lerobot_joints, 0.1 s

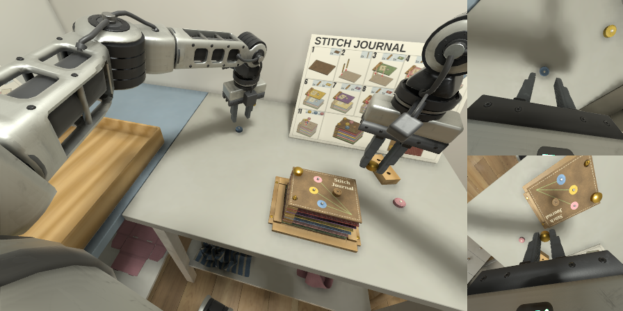R joints 89 29 -81 94 -90 99 -108, 457 -96 154, 0 0 -100, 11 99 0, 19. L joints 93 25 -108 56 -88 76 82, 608 242 66, 12 13 -98, 78 -63 1, 38. Torso joints 345. Base. Head 25 46. Camera 113 34 439, 63 30 -72, 43 -90 0
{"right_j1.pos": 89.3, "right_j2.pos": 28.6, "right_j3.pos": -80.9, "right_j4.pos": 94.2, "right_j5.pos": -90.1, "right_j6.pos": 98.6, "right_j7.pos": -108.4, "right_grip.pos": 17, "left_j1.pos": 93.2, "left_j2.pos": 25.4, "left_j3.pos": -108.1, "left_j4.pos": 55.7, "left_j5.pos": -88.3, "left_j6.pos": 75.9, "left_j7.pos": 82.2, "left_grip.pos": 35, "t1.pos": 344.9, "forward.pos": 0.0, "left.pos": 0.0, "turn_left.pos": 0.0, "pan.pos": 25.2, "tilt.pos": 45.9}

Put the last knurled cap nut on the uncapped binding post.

{"right_j1.pos": 88.1, "right_j2.pos": 23.2, "right_j3.pos": -81.8, "right_j4.pos": 96.9, "right_j5.pos": -90.6, "right_j6.pos": 97.9, "right_j7.pos": -125.4, "right_grip.pos": 8, "left_j1.pos": 93.2, "left_j2.pos": 25.4, "left_j3.pos": -108.1, "left_j4.pos": 55.8, "left_j5.pos": -88.3, "left_j6.pos": 75.9, "left_j7.pos": 82.2, "left_grip.pos": 35, "t1.pos": 344.9, "forward.pos": 0.0, "left.pos": -0.1, "turn_left.pos": 0.0, "pan.pos": 25.2, "tilt.pos": 45.9}
